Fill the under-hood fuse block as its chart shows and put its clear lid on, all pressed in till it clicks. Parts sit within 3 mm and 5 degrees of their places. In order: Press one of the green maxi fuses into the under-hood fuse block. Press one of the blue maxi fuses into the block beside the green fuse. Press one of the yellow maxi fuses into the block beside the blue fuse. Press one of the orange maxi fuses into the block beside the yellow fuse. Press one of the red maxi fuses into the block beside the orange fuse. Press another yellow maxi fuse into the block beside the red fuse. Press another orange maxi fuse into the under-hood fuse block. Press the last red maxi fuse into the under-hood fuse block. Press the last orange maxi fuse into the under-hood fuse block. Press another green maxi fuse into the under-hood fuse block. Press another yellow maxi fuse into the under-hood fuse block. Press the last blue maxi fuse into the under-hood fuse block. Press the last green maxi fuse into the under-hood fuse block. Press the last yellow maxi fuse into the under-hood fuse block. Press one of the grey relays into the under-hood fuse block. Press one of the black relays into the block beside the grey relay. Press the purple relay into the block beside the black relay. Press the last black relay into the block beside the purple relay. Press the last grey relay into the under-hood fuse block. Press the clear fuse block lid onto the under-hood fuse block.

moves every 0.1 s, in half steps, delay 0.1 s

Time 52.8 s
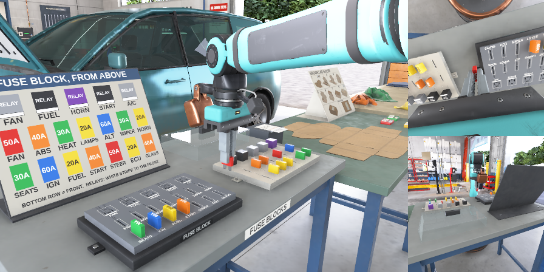C517 R514569418501600501431501427007

R425512392
R440524411
R455534435
R471536458
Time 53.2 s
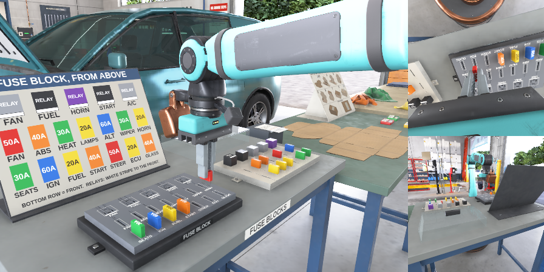C517 R502570401501600501431501427007

R484532477
R493520490
hold
R500504497
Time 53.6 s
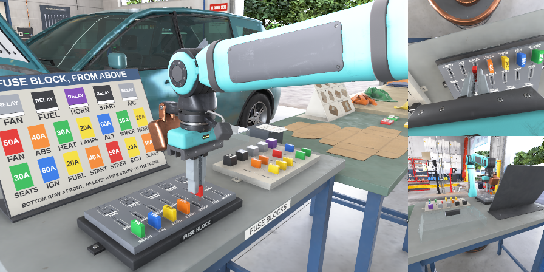C517 R498576396500600500431500428007

hold
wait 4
R503498500
hold
hold
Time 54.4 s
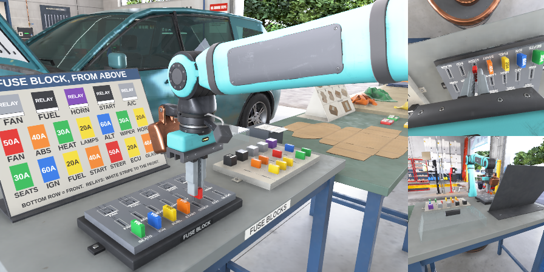C517 R498576395500600500431500428007

R503502500
R503508500
R503514500
R500518500
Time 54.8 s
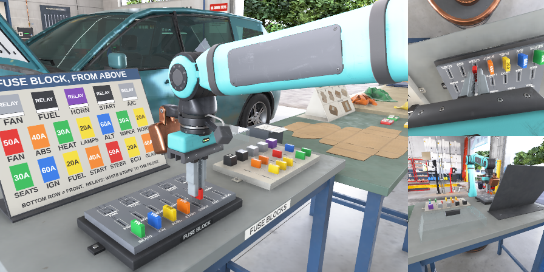C517 R498577396500600500431500428007

R500524500
R501530499
R501534499
R501534499
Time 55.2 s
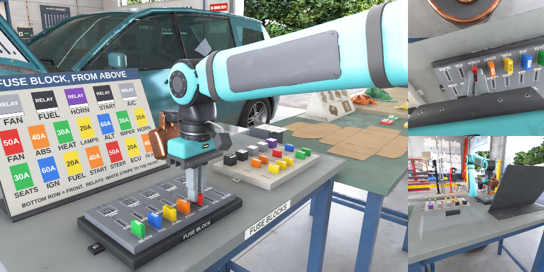C517 R498580396500600500431500428007

R501532499
R501522499
R501510499
R501496499
R501494499
R501492499
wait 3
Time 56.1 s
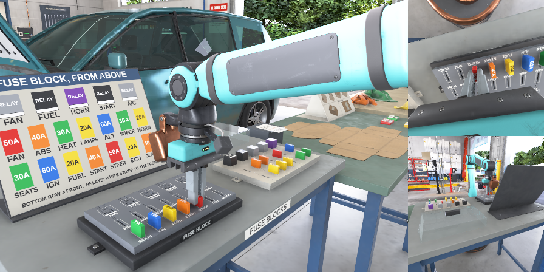C517 R498581396500600500431500428007

R501492499500500500516
hold
hold
hold
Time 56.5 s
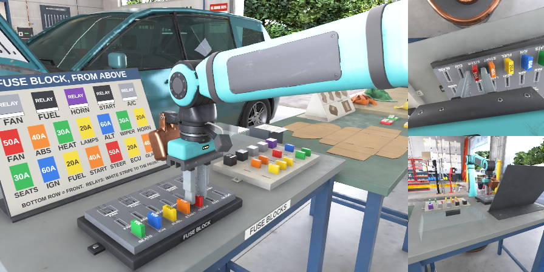C517 R498580396500600500431500428023

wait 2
R503488500
R504474502
R514458512
R533452529
R555456552
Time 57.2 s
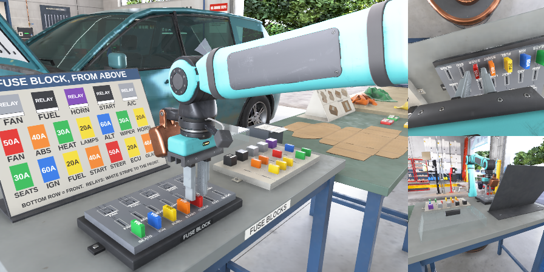C517 R498578396500600500431500428023

R576468574
R590482589
R597490596
R601496597
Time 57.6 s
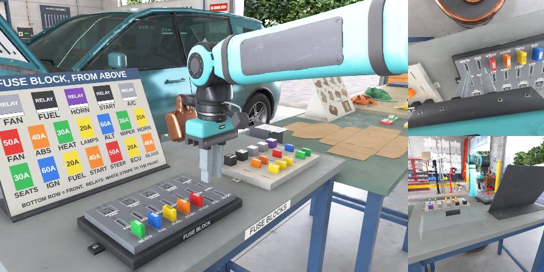C517 R507572406500600500431500428023

R602498599
R604498600
R604498600
R604498600
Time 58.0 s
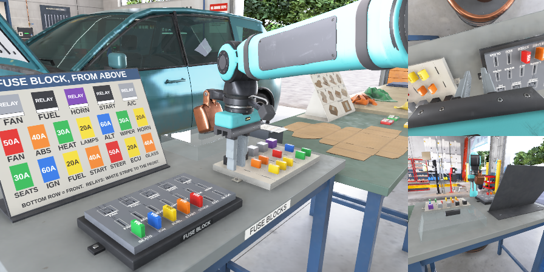C517 R522572421499600500431499428023

R604500600
R600502596
R594510590
R580516575
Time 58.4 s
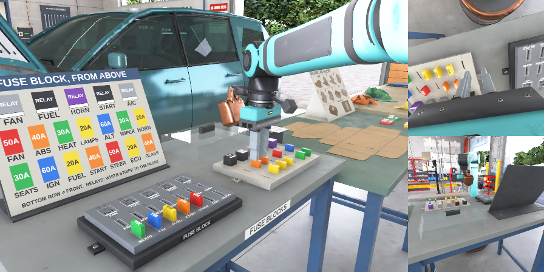C517 R538572436499600500431499428023

R561524558
R543526539
R524524522
R512518510
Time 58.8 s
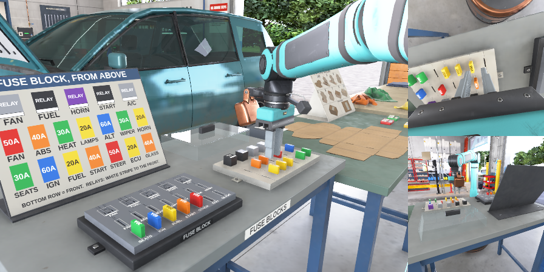C517 R548575446499600500431499428023

hold
hold
hold
hold
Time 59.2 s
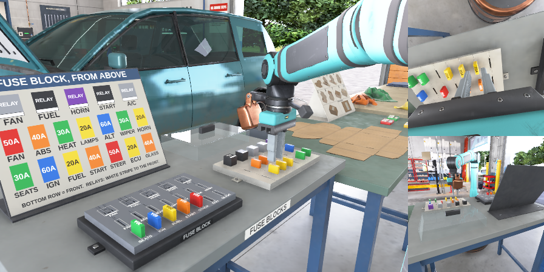C517 R550578448500600500431500428023

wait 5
R500514494
R500530494
R500540494
R500538497
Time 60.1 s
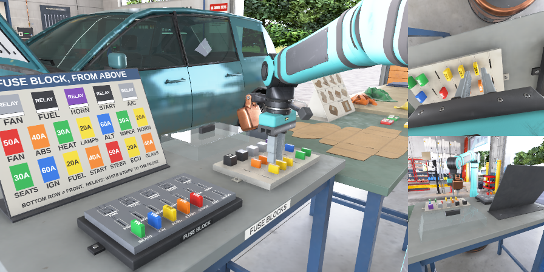C517 R550579448500600500431500428023

R500526497
R500516497
hold
hold
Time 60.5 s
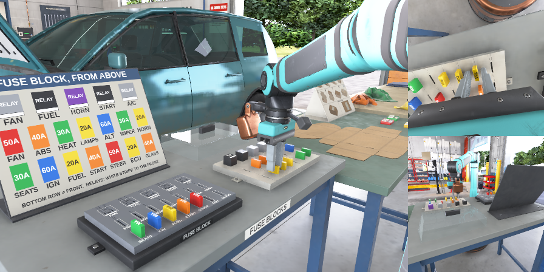C517 R550585448500600500431500428023

hold
R501498499500500500476
hold
hold
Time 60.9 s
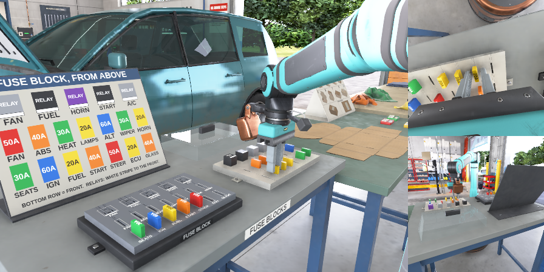C517 R550585448500600500431500428011

hold
R500496497
hold
R500492497
R500480497
R500462497
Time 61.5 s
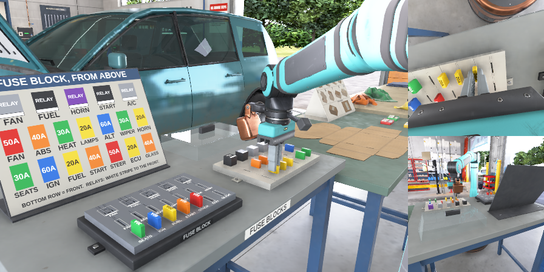C517 R550585448500600500431500428007

R496440493
R488422484
R464420462
R442428439
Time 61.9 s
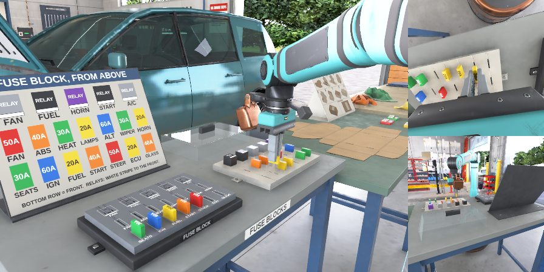C517 R549576447500600500431500428007

R421450417
R409470404
R403486399
R401494398
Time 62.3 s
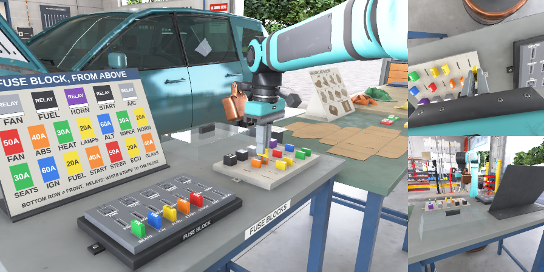C517 R537569435501600500431501428007

R402498397
R401498398
R401500396
R401502398
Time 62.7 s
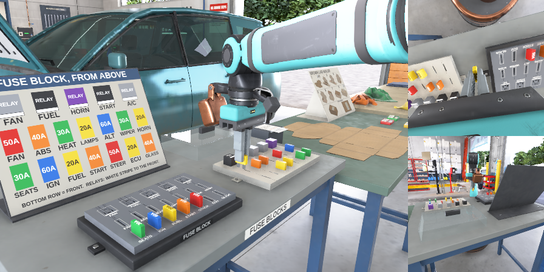C517 R522569420501600500431501428007

R410510406
R421520417
R441532438
R459536457
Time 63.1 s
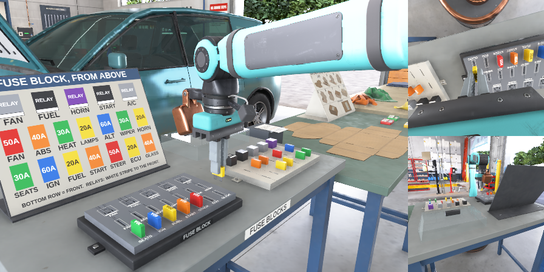C517 R508570406501600500431501428007

R477534475
R489526488
R496516496
R500508497
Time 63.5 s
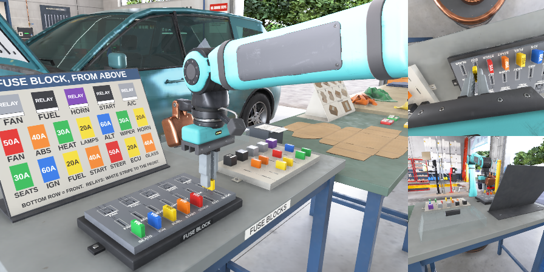C517 R504575402500600500431500428007

hold
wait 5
R503498500
hold
hold
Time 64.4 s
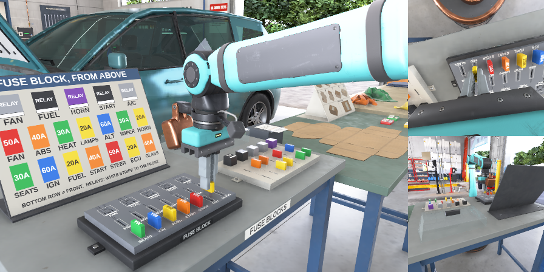C517 R504576402500600500431500428007

R501504499
R501510499
R501516499
R501518499
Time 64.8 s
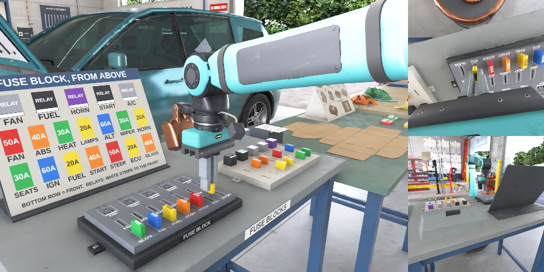C517 R504577402500600500431500428007

R501524499
R501528499
R501534499
R501534499
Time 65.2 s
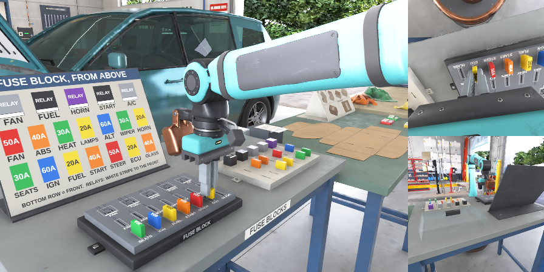C517 R504580402500600500431500428007

R501532499
R501522499
R501510499
R501496499
R501492499
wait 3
R501492499500500500516
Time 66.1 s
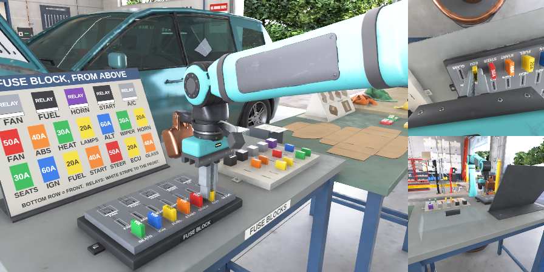C517 R504581402500600500431500428007

hold
hold
hold
hold
hold
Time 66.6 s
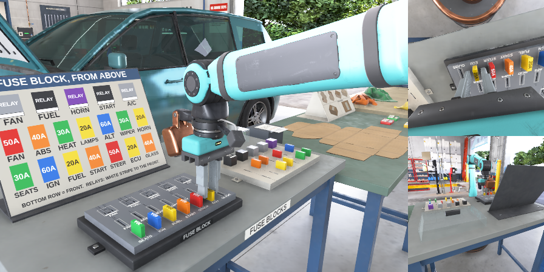C517 R504580402500600500431500428023

R503494500
R503480500
R506464506
R518452524
R534450550
